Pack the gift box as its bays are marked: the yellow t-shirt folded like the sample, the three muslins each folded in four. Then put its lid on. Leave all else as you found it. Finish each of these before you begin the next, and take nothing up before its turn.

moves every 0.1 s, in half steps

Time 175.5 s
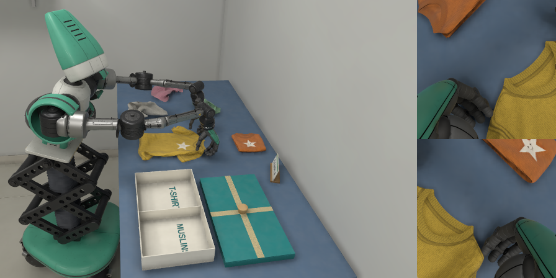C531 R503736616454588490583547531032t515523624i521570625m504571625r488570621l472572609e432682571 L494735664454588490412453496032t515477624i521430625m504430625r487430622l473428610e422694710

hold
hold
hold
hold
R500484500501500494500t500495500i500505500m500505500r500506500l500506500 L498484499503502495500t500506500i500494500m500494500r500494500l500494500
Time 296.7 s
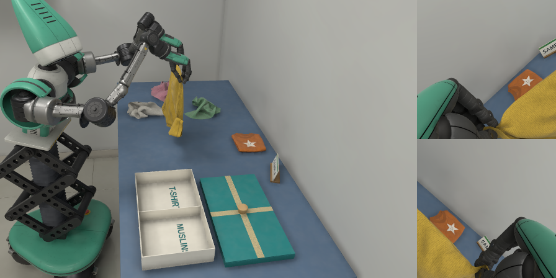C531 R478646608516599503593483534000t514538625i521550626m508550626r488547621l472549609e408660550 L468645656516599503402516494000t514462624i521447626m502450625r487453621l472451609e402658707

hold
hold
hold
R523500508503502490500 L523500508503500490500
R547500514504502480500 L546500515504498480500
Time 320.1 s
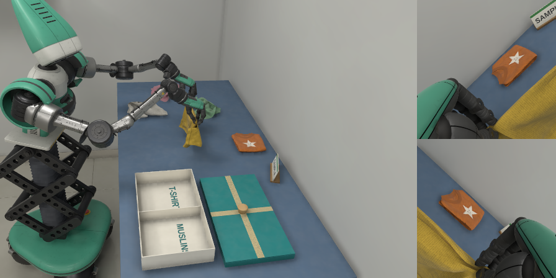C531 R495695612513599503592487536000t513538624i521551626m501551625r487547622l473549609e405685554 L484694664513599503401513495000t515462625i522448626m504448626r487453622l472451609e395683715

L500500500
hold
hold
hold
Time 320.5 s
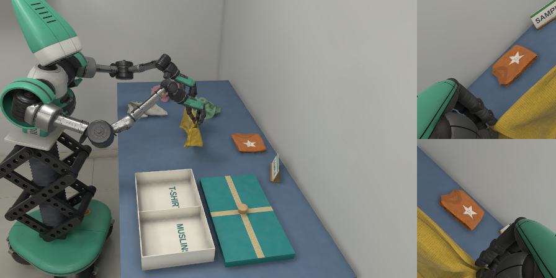C531 R495695612513599503592486536000t513538624i521551626m501551625r487547622l473549609e405685553 L484695664513599503401513495000t515462625i522448626m504448626r487453622l472451609e395683715

hold
hold
hold
hold
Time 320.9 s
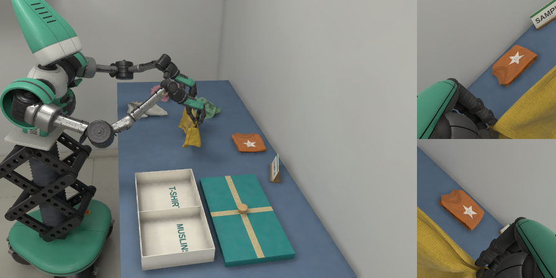C531 R495695612513599503592486536000t513538624i521551626m501551625r487547622l473549609e405685553 L484695664513599503401513495000t515462625i522448626m504448626r487453622l472451609e395683715

hold
hold
hold
hold
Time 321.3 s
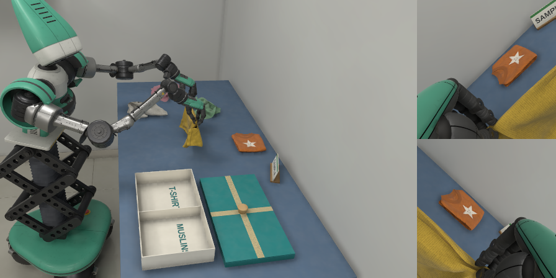C531 R495695612513599503592486536000t513538624i521551626m501551625r487547622l473549609e405685553 L484695664513599503401513495000t515462625i522448626m504448626r487453622l472451609e395683715

hold
hold
hold
hold
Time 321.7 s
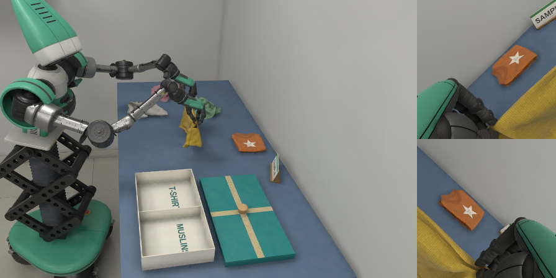C531 R495695612513599503592486536000t513538624i521551626m501551625r487547622l473549609e405685553 L484695664513599503401513495000t515462625i522448626m504448626r487453622l472451609e395683715

hold
hold
hold
hold
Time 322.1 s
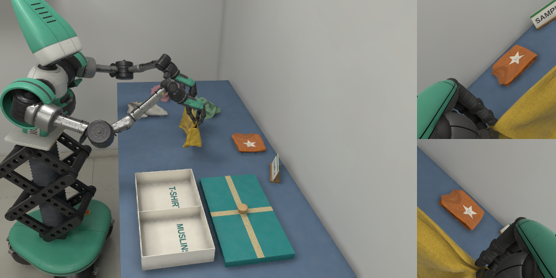C531 R495695612513599503592486536000t513538624i521551626m501551625r487547622l473549609e405685553 L484695664513599503401513495000t515462625i522448626m504448626r487453622l472451609e395683715

hold
hold
hold
hold
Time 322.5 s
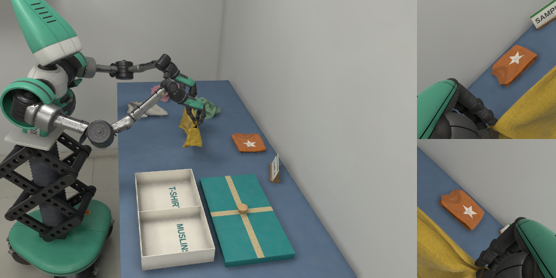C531 R495695612513599503592487536000t513538624i521551626m501551625r487547622l473549609e405685553 L484695664513599503401513495000t515462625i522448626m504448626r487453622l472451609e395683715

hold
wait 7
R504498500 L502498501501500498500
R523498503501500489500 L521498507502498488500
R542496506504502480500 L542498511505498478500
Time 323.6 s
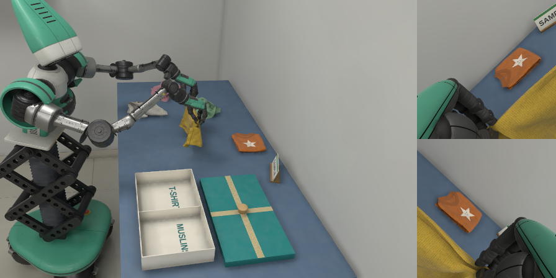C531 R498695612518598503592482535000t513538624i521551626m501551625r487547622l473549609e405685554 L487694665518598504402518495000t515462625i522448626m504448626r487453622l472451609e395683715

R553498510505502473500 L554500513505498473500
R556498509506502472500 L556498514506500472500
R556498509507502470500 L554500513506500472500
R550500508506502472500 L548502512506498472500
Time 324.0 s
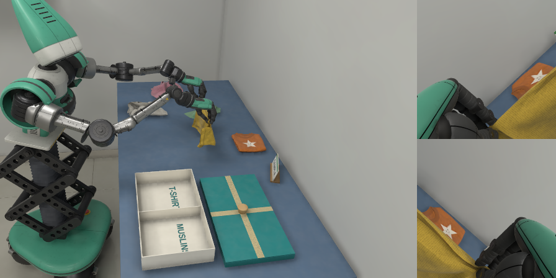C531 R509695614534594507588466533000t513539624i521551626m501551626r487547622l473549609e405686557 L498694667534594507406534495000t515462625i522447626m504448626r487453622l472451609e395685714

R523512503506502476500 L521514507504498475500e488514510
R492526498504500480500e482544466 L491526500503500477500
R471534491503500481500e474556455 L471534496503500481500
R466534491505500482500e471554460 L467532494504500484500
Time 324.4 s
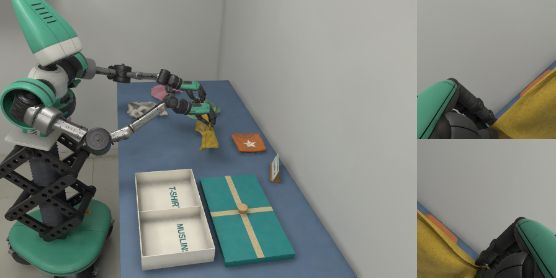C531 R509700614549587510581451531000t513539624i521551626m501550625r487547622l473549609e403693552 L498699667549586510413550496000t515462625i522447626m504448626r487453622l472451609e392689717

R470530493505500487500 L470528493502500488500
R472528494502500492500 L470528493502500492500
R472524494500500496500 L472526494501500494500
R472524494500500496500 L472524494
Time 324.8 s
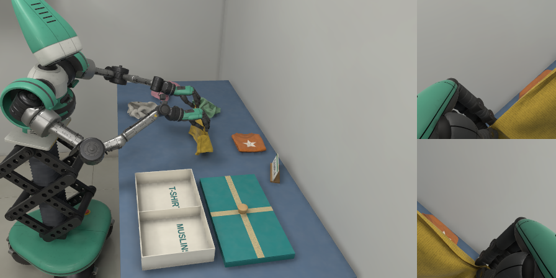C531 R503705613554583511578446530000t513540624i521551626m501550625r487547622l473549609e397701547 L492704666554583511417555497000t515462625i522447626m504448626r487453622l472451609e387693720

R472526492500500496500 L472524494502500496500
R472526494500500496500 L471524496502500496500
R467528494 L466528496
R461532493 L461532493
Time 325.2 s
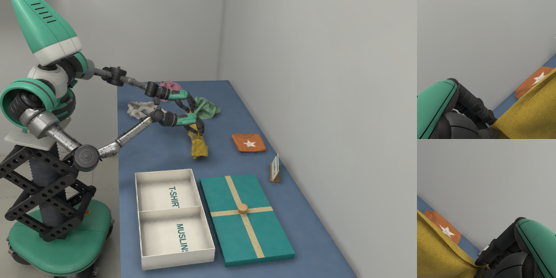C531 R497710612556582511577443530000t513540624i521551626m501550625r487547622l473549609e392707543 L486710665556582512418557497000t515462625i522447626m504448626r487453622l472451609e383696722

R457534491 L457534491
R456534488 L456534490
R458534489 L457534491e480506512
R457534491 L457534491e480506512
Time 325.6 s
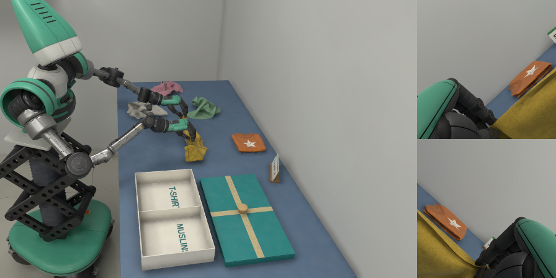C531 R490717610556582511577443530000t513540624i521551626m501550625r487547622l473549609e386713539 L478716663556582512418557497000t515462625i522447626m504448626r487453622l472451609e378698724

R459534492 L459534492e481508510
R457534491 L457534491500500500500e479510509
R457534491 L456532493
R458532489 L457532491
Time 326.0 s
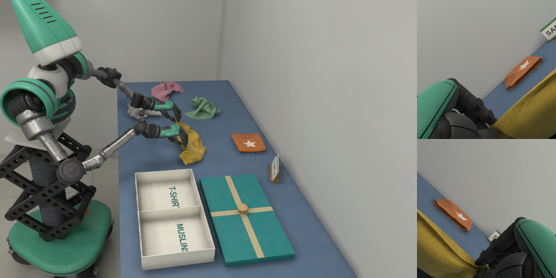C531 R480724608556582511577443530000t513540624i521551626m501550625r487547622l473549609e378717535 L469724661556582512418557497000t515462625i522447626m504448626r487453622l472451609e374700726

R462530491 L459530492
R464524492 L464524492
R465522493501500503500e477506479 L465520493499500502500
R464520492500500504500e477502479 L464522492500500504500
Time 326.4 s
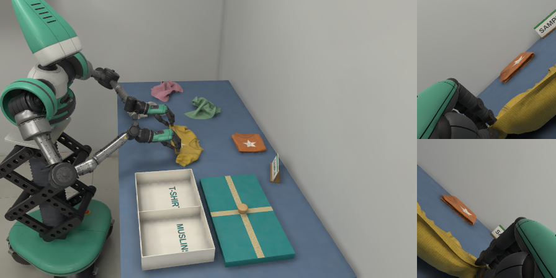C531 R472730607555583511577444530000t513540624i521551626m501550625r487547622l473549609e372720531 L461729660556582511417556497000t515462625i522447626m504448626r487453622l472451609e370702727

R464522492 L463522494
R464520492499500502500 L464520492499500502500
R464522492499500502500 L463522494499500502500
R465520493498500504500 L465520493500500504500
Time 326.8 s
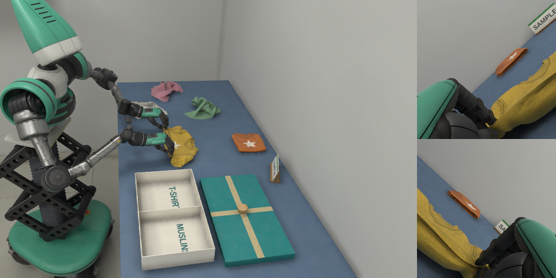C531 R465734605554583511578445530000t513540624i521551626m501550625r487547622l473549609e366721528 L454733658554583511416555497000t515462625i522447626m504448626r487453622l472451609e367703728

R468516492499500506500 L467516494499500506500
R470512493498500508500 L470510493498500508500
R470510493498500508500 L469508495498498508500e498496504
R470510493498500508500 L470508493498500508500
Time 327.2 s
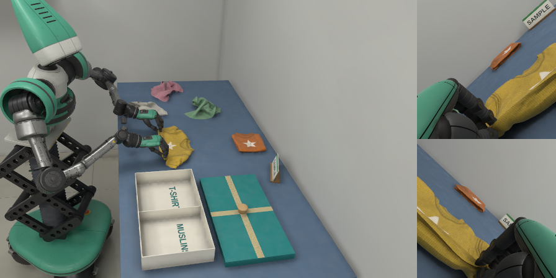C531 R458737604550586510581450531000t513540624i521551626m501550625r487547622l473549609e363722525 L447736657550586510414550496000t515462625i522447626m504448626r487453622l472451609e366703729

R472508494498500508500 L472508494498500508500
R473508495498500508500 L472508494498500508500
R481504497 L481506497
R492502498 L492502498501500503500
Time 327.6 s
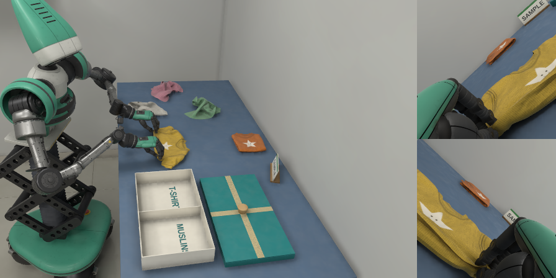C531 R454738603546588509583453531000t513540624i521551626m501550625r487547622l473549609e360721523 L443738656546588510412547495000t515462625i522447626m504448626r487453622l472451609e365703729

hold
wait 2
Rt507539478
Rt505530485i498483492m503494496r500505500l499505501 Lt504466483i497517492m501507495r500495501l499495501
R497498501t503506497i500502499m502506499r500511500l497513501 L498500499t502491494i499496499m500494498r499486501l497486501
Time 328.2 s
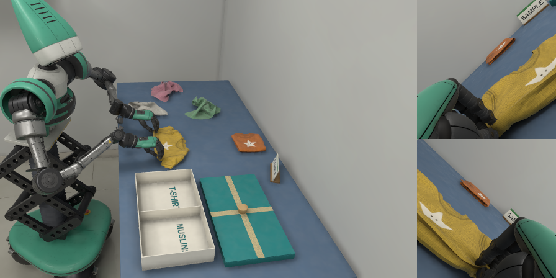C531 R454738603546588509583454531000t514540624i522551626m502551625r487548622l472550609e360721523 L443737656546588510412546496000t515462625i524447626m504447626r487452622l472450610e365703729

Rt501487501i499515501m501514500r499520500l499523501 Lt500512499i498488499m500484500r498476502l499477501
Rt501482501i499515499m501518500r500515500l500516500 L496498498t500518500i496483500m500486500r500485500l500484500
R497500501t501480501i498519498m501516500 Lt500521501i497484499m500487500r502492498l502492499
Rt500491500i499509499m501508500r501506500l502504499 Lt499510501i498492500m500495500r502497498l502496499
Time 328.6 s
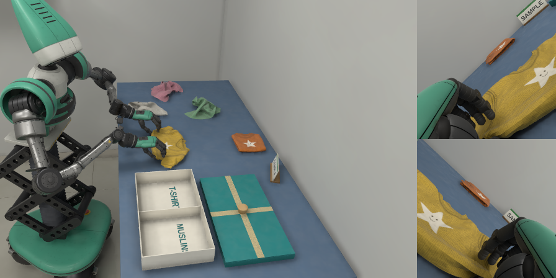C531 R453738603546588509583454531028t515525625i522567625m504569625r487566622l471569610e360721523 L442737656546588510412546496028t515475624i522432626m504431625r487433622l471430610e365703729

R497498501t500498500i499503500m500501500l501503499 L498500499t500502500i499498500l501497499
R497498501 Lm500501500
Rt500501500m500499500 L496498498t500498500
Rt500501500 Li500501500
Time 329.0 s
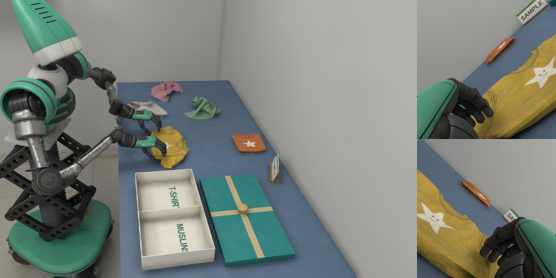C531 R453738603546588509583454531032t515523624i521570625m504570625r488570622l472572609e360722523 L442737655546588510412546496032t515477624i521429626m504430625r488430621l472428609e365704729

hold
hold
R498484499499500511500t500494500i500506500m500506500r500506500l500506500 L499486502497502510500t500506500i500494500m500494500r500494500l500494500
R495470497498500521500t500492500i500508500m500508500r500508500l500508500 L496472503492502519500t500508500i500492500m500492500r500492500l500492500
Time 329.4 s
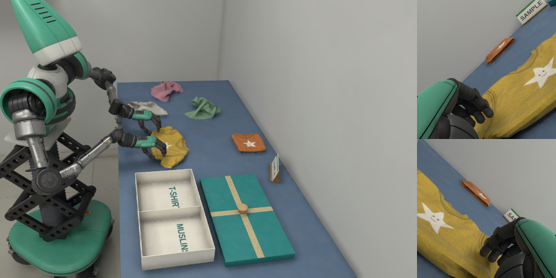C531 R453737603544589509584456531033t515523624i521571625m504571625r488571622l472573609e361721523 L442737655544589509411544496033t515477624i521429626m504429625r488429621l472426609e365703729

R496460495498500526500e546474495 L494462503491500525500
R493464496498498529500 L492464502490500527500
R493462496497498528500t500499500 L494464503491502525500
R497458496497498528500 L495460504493502526500
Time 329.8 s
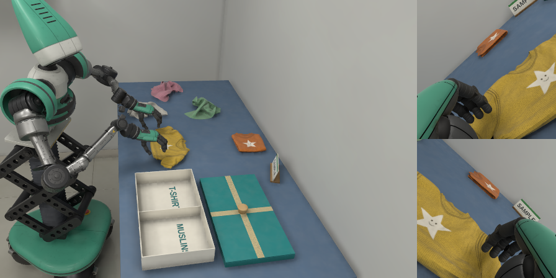C531 R451731602528596508590470533047t515516624i521578625m504578625r488578622l472580609e370716523 L440730656530595504405530494047t515484624i521422626m504422625r488422621l472420609e367699731

R510444494493494526500 L507446508497508528500
R524428493491488525500 L522430514499512527500
R533420493489484526500 L529420518501516528500e537460499
R535418494487482525500 L529420518501518528500e540462494
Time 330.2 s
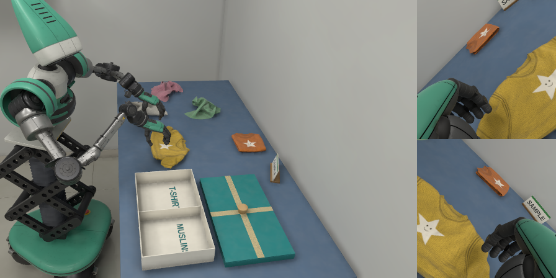C531 R454717601508600503591491540047t515516624i521578625m504578625r488578622l472580609e383709527 L442717658510600501400510501047t515484624i521422626m504422625r488422621l472420609e373693731

R533418493487482525500 L527420517501518528500e543466487
R533418493488482523500 L527422517501518528500
R533418493490484524500 L527420517501518528500
R531424494490484522500 L526426514500516525500
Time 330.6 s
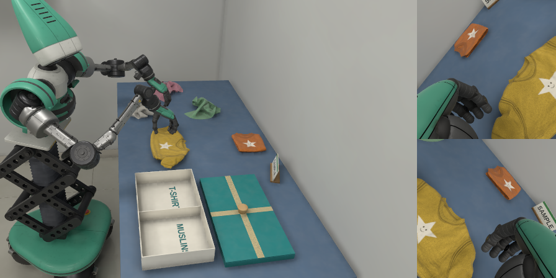C531 R460701599491599494585510551047t515516624i521578625m504578625r488578622l472580609e396695535 L447701662490600502401490513047t515484624i521422626m504422625r488422621l472420609e382686727

R518450496492490514500 L516452508500510516500
R505480498 L505480503
hold
hold
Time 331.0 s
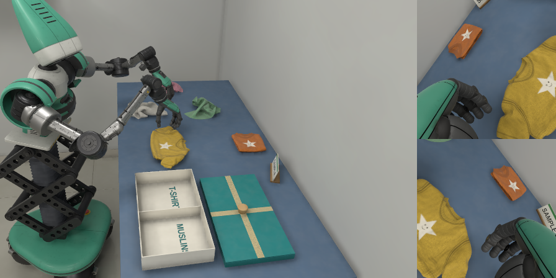C531 R462695598485598490582518555047t515516624i521578625m504578625r488578622l472580609e401689539 L449695663483599503403483518047t515484624i521422626m504422625r488422621l472420609e387684724

R500500500500500500500
hold
hold
R493506512503488499500t500499500i500501500m500501500r500501500l500501500 L509508500498512499500t500501500i500499500m500499500r500499500l500499500
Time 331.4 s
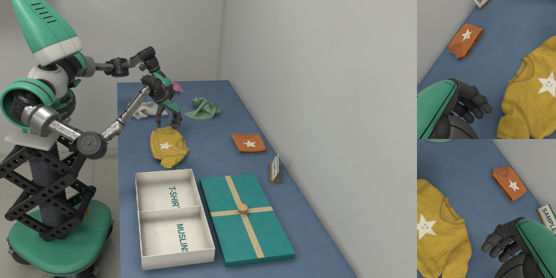C531 R462695598485598490582518555047t515516624i521578625m504578625r488578622l472580609e401689539 L449695663483599503403483518047t515484624i521422626m504422625r488422621l472420609e387684724

R487514525504474497500 L518516500497526496500
R483520532506468497500 L522520501496532495500
R485520533506468497500 L523520499496532495500
R484520530506468497500 L523520499496532495500
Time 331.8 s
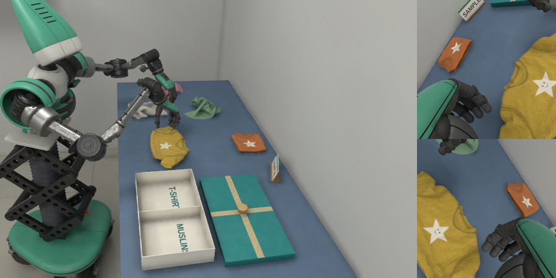C531 R460698604489599491570514570049t515515624i521579625m504579625r488579622l472581609e400692540 L453698663486599504408486537048t515485624i521421626m504421625r488421621l472419609e385685725

R484520530506466497500 L523518499495534493500
R484520530506466497500 L523518499495532493500
R485518533506468497500 L523518499497532494500
R483520532506468497500 L522520498496532495500
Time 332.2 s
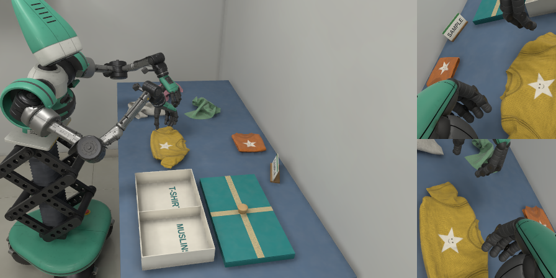C531 R457702610493600493552509585049t515515624i521579625m504579625r488579622l472581609e399695542 L458702662491600504419491557049t515485624i521421626m504421625r488421621l472419609e385688724

R484520530506468497500 L522520498496532495500
R484520530505468496500 L523520499496532495500
R484520530505468496500 L523520499497532494500
R484520530506466497500 L522520501497532494500
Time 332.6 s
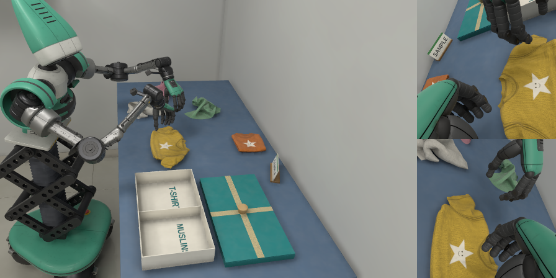C531 R454706616497600495534505594049t515515624i521579625m504579625r488579622l472581609e398698544 L463706662494600503431494572049t515485624i521421626m504421625r488421621l472419609e386690722

R484518530505466498500 L521520500497534494500
R484518530505468498500 L523518499496534495500
R485520533505470498500 L522520498496532495500
R486526540504474497500 L517524489497526496500
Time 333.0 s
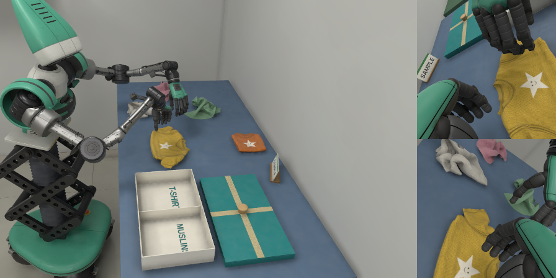C531 R451710623499600499509501600049t515515624i521579625m504579625r488579622l472581609e398699548 L468710662499600500452499588049t515485624i521421626m504421625r488421621l472419609e389691718

R487530550501478498500 L510528481499522497500
R487534554500480500500 L509530475500518500500
R489534555500482500500 L509532475500518500500
R487534554500482500500 L509532475500518500500
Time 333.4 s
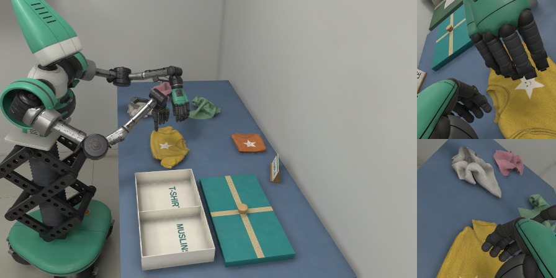C531 R448717633500600500494500600049t515515624i521579625m504579625r488579622l472581609e399700555 L470717657499600500465500594049t515485624i521421626m504421625r488421621l472419609e392693713

R489534555500482500500 L509532475500518500500
R489532555502482501500 L507532474500518500500
R489530551501482498500 L506530476501518498500
R492520532501488498500 L504518484
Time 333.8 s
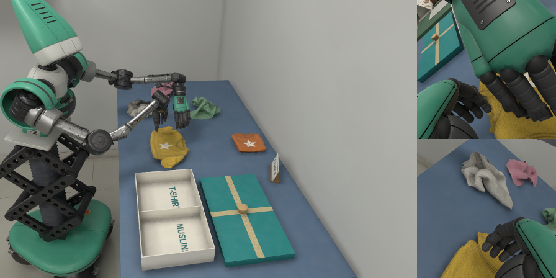C531 R446724644500600500481500598049t515515624i521579625m504579625r488579622l472581609e400700564 L472723652499600500478500598049t515485624i521421626m504421625r488421621l472419609e395694708

L502506492500504500500
hold
L500498500
hold
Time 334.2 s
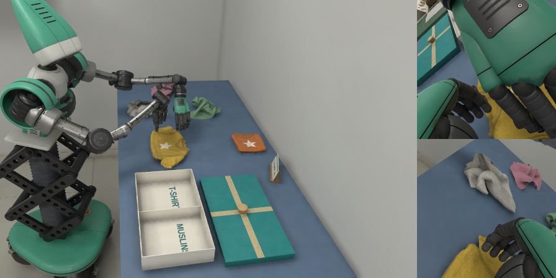C531 R446725646500600500479500598049t515515624i521579625m504579625r488579622l472581609e400700565 L472724651499600500480500598049t515485624i521421626m504421625r488421621l472419609e396694707

R500510500 L500510500
R499528502 L500528500
R497544501 L499542497
R497548501 L499548497499500497500
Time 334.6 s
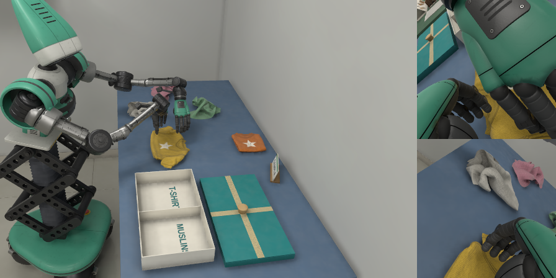C531 R446729646500600500479500598049t515515624i521579625m504579625r488579622l472581609e398702565 L472728652499600500479500598049t515485624i521421626m504421625r488421621l472419609e395696706

R497548501500502500500 L499548497
R497548501 L499548497e494512499
R499538502 L499536497
L500518500
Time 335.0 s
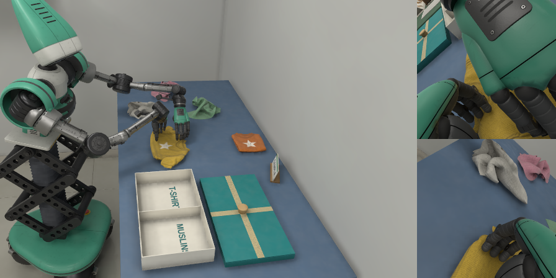C531 R445739646500600500480500598049t515515624i521579625m504579625r488579622l472581609e396706565 L472738651500600500480500598049t515485624i521421626m504421625r488421621l472419609e394699706

L500504500
hold
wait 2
R498500499 L500500500
R498504499 L500504500
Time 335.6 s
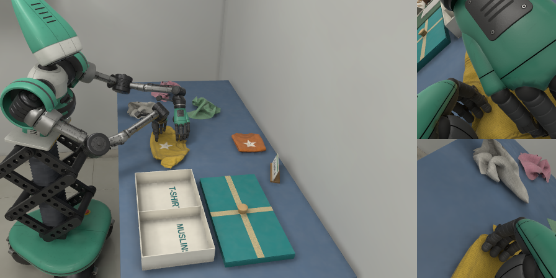C531 R445740646500600500480500598049t515515624i521579625m504579625r488579622l472581609e396706565 L473739651501600500480500598049t515485624i521421626m504421625r488421621l472419609e394699706

R500506500 L500506500
R500508500 L498506499
R500506500 L500506500
R500508500 L499506502
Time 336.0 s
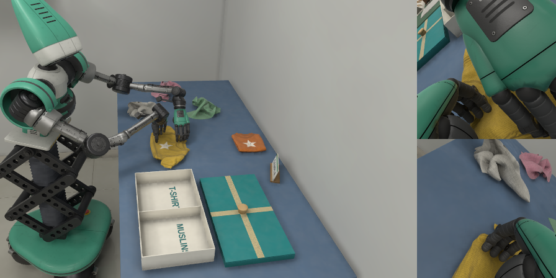C531 R445741646500600500480500598049t515515624i521579625m504579625r488579622l472581609e396706565 L473740651501600500480500598049t515485624i521421626m504421625r488421621l472419609e394699706

R500506500 L500506500
R500506500
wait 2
Rt500505500i500496500m500496500r500495500l500496500 Lt500495500i500505500m500504500r500504500l500504500
Ri500495500m500495500l500495500 Lr500505500l500505500
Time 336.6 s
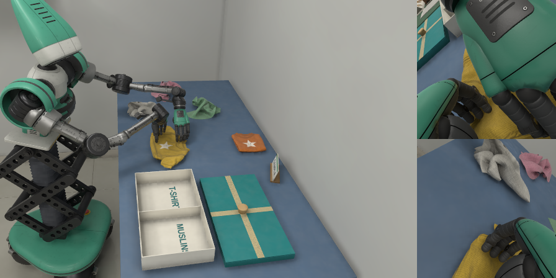C531 R445741647500600501480500598048t515515624i521578625m504578625r488578622l472580609e396706565 L472740651501600500480500598048t515485624i521422626m504422625r488422621l472420609e394699705

R501508498t500505500r500495500 L499506502t500495500i500505500m500505500l500505500
Rt500505500i500495500m500496500r500495500l500495500 Lt500495500i500506500m500504500r500505500l500505500
Ri500496500m500496500r500494500l500495500 Li500506500m500504500r500505500l500505500
Rt500505500i500496500m500496500r500494500l500495500 Lt501496500i500506500m500504500r500505500l501505500
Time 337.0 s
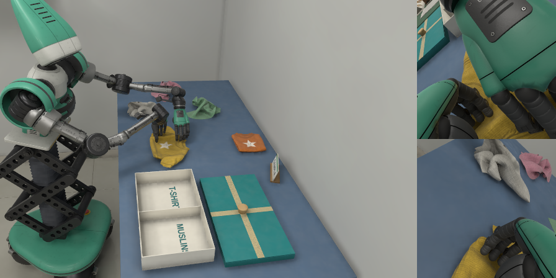C531 R445741647500600501480500598038t515519625i521572625m504572625r488570622l472573609e396706565 L472740651501600500480500598036t514480624i521430626m504429625r488429621l472427609e394699706

Rt500505500i500496500m500496500r500494500l500495500 Lt501495500i500506500m500504501r500505500l501505500
Rt500505499i500496500m500496500r500494500l500495500 L502508501i500506500m500504501r500505500l500505500
Rt500506499i500496500m500496500r500494500l500495500 Lt500495500i500506500m500505500r500505500l500505500
Ri500496500m500496500r500494500l500494500 Lt500495500i500507500m500505500r500505500l500505500
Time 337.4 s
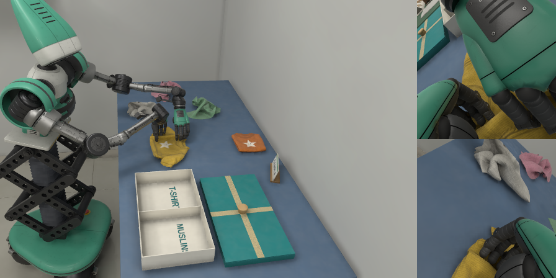C531 R445741647500600501480500598028t515524624i521568625m504567625r488563622l472567609e396706565 L472740651501600500480500598027t515477625i521436626m504434625r488435621l472433609e394699706

Rt500504500i500496500m500496500r500494500l500494500 L500506500t500494500i500507500m500505500r500505500l500505500
Ri500496500m500496500r500494500l501494500 Lt500494500i500507499m500505500r500505500l500505500
Rt500503500i500496500m500496500r500494499l501494500 Lt500494500i500508499m500505500r500505500l500505500
Rt500504500i500496500m500496500r500494499l500494500 Lt500494500i500507499m500505500r500505500l500505500
